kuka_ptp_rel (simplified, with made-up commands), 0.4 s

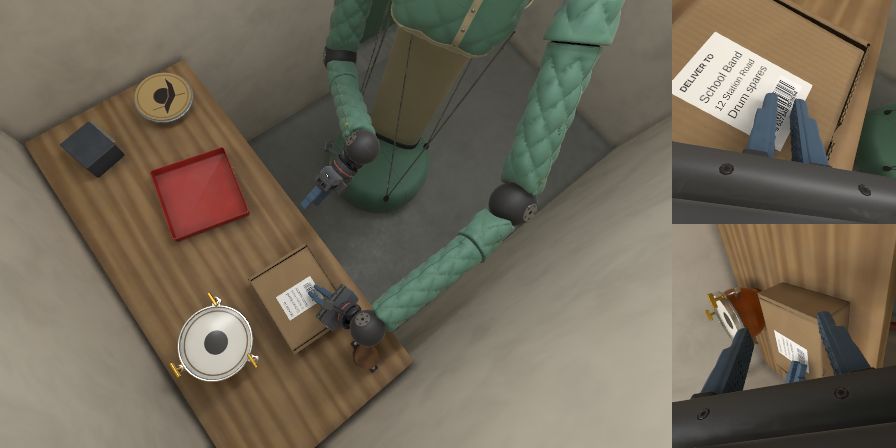R joints 1 5 -26 122 -35 -85 -45, 657 -132 992, 71 -34 -61, -55 27 -79, 60. L joints 45 15 -48 61 90 -77 97, 865 -22 897, -20 -74 -64, -96 27 0, 14. Torso joints 890. Base. Camera 986 -14 2002, -29 -3 -96, -40 91 9

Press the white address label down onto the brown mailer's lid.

L: PTP_REL {A1 1.12, A2 5.12, A3 1.07, A4 6.36, A5 2.60, A6 -3.08, A7 3.57}
L: GRIP(54.9)
